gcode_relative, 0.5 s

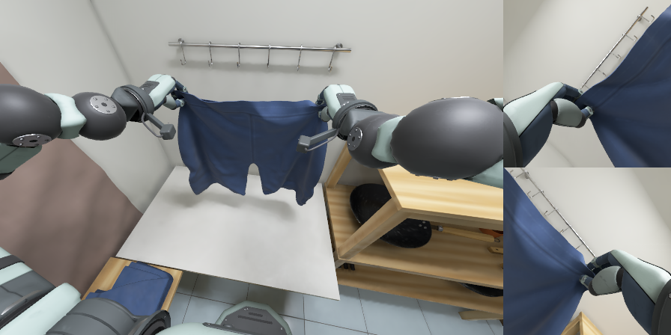R 523 -93 594, 68 7 -73, 72 8 68, 0, tips 13 42 100, 18 53 106, 2 50 106, -10 44 103. L 521 246 596, 68 -7 -73, -72 9 -68, 0, tips 14 -44 99, 20 -51 105, 5 -48 105, -10 -43 102. Base. Head 9 46. Camera 136 12 789, 69 10 -72, 15 -99 0

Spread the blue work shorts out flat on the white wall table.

T1 G91 G1 X54.1 Y-1.0 Z108.1 A2.0 B-17.4 C-0.7 S0.0
T2 G91 G1 X52.5 Y0.4 Z109.1 A-2.0 B-17.9 C0.3 S0.0
